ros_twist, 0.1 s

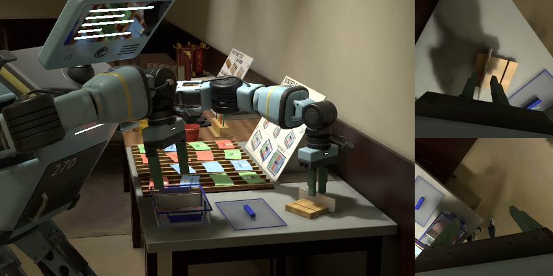R 476 -138 187, 17 0 -98, -1 -100 0, 110. L 694 284 54, 0 0 -100, -43 -90 0, 30. Base. Camera 1129 -1359 625, -41 88 -25, 91 42 0

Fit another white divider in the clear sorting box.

right_twist: {linear: {x: 0.000, y: 0.000, z: 0.000}, angular: {x: 0.00, y: 0.00, z: 0.00}}
right_gripper: {position: 0.110}
left_twist: {linear: {x: 0.000, y: 0.002, z: -0.053}, angular: {x: 0.00, y: 0.00, z: 0.00}}
left_gripper: {position: 0.024}
cmd_vel: {linear: {x: 0.000, y: 0.000}, angular: {z: 0.00}}
